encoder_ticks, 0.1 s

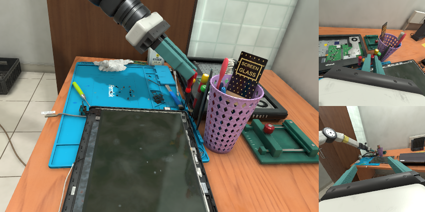R joints 18 40 1 123 87 77 14, 562 -24 256, 30 95 -7, 95 -30 1, 110. L joints 46 64 10 57 78 9 -103, 800 685 124, 77 30 -56, 36 -93 0, 11. Camera 1041 243 343, -48 69 -54, 77 62 12
2255,2508,2056,3449,3034,2927,2202,110,2570,2773,2157,2695,2939,2147,874,11

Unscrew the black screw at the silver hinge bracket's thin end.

2255,2508,2055,3449,3033,2927,2202,110,2560,2790,2084,2643,2860,2272,956,0
